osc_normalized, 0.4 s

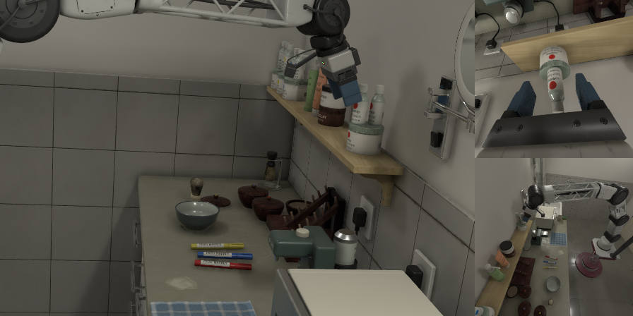R 1043 322 458, 43 0 -90, 0 100 0, 70. Camera 546 -1101 713, 18 95 -27, 98 -16 9

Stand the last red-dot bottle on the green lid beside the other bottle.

[-0.389, 0.001, 0.127, 0.000, 0.000, 0.000, -0.48]
